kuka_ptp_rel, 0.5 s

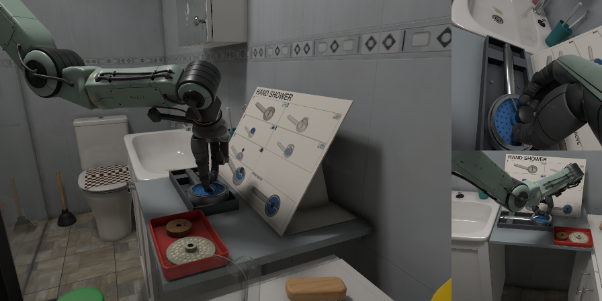R joints 10 36 56 37 -99 -98, 663 15 73, 1 0 -100, -3 100 0, 31, tips 20 31 149, 30 81 150, 8 80 150, -13 48 80. Torso joints 757. Base. Camera 826 -662 342, -16 95 -28, 99 16 -2

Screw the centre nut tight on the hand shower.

PTP_REL {A1 -0.43, A2 2.42, A3 -4.44, A4 -0.76, A5 -1.39, A6 -5.60}
GRIP(30.6)
